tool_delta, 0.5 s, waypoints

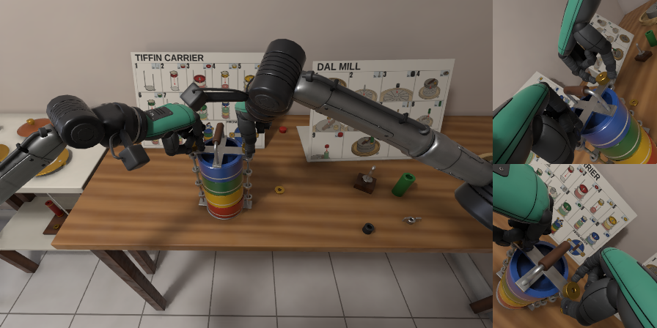R 2 322 367, 0 100 0, -20 0 98, 16, tips 17 26 124, 15 70 126, 6 44 69, -10 41 63, -21 40 56. L -101 330 370, 25 93 26, -66 36 -66, 0, tips 21 -44 80, 17 -51 125, 7 -44 75, -10 -40 66, -22 -39 59. Base. Head 0 42. Camera 543, 0 72 70, 100 0 0

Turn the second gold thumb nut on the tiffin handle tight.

R500502501500500500487t483509500i516491499m500500500r500500500l500500500 L499504511498500500500t500500500i499498500m500500500r500500500l500500500 B500500500
